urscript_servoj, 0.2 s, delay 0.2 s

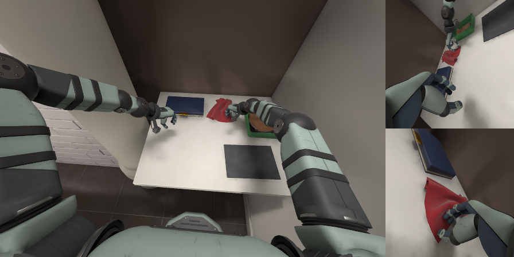R joints 91 6 8 41 -14 -19 -29, 691 -166 16, -1 0 -100, 88 48 0, 22, tips 12 22 104, 20 56 105, 6 57 105, -8 34 55. L joints 128 27 21 107 3 1 -57, 530 147 126, 1 0 -100, -76 65 -1, 24, tips 13 -21 104, 20 -58 106, 5 -58 106, -8 -33 56. Torso joints 788. Base. Head 5 54. Camera 129 6 670, 58 5 -82, 8 -100 0
servoj([1.5902, 0.1059, 0.1425, 0.7213, -0.2402, -0.3295, -0.5060]) # right
rq_move(186) # right
set_thumb([0.012, 0.022, 0.104]) # right
set_index([0.020, 0.056, 0.105]) # right
set_middle([0.006, 0.057, 0.105]) # right
set_ring([-0.008, 0.034, 0.055]) # right
servoj([2.2280, 0.4724, 0.3739, 1.8706, 0.0529, 0.0123, -0.9869]) # left
rq_move(178) # left
set_thumb([0.013, -0.021, 0.104]) # left
set_index([0.020, -0.058, 0.106]) # left
set_middle([0.005, -0.058, 0.106]) # left
set_ring([-0.008, -0.033, 0.056]) # left
set_torso([0.788])
set_base([0.000, 0.000, 0.0000])
set_head([0.0804, 0.9488])

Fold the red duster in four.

servoj([1.5772, 0.1052, 0.1433, 0.7127, -0.2410, -0.3253, -0.5073]) # right
rq_move(185) # right
set_middle([0.005, 0.057, 0.105]) # right
servoj([2.2273, 0.4720, 0.3740, 1.8695, 0.0529, 0.0115, -0.9867]) # left
set_index([0.020, -0.059, 0.105]) # left
set_middle([0.006, -0.059, 0.105]) # left
set_ring([-0.008, -0.033, 0.055]) # left
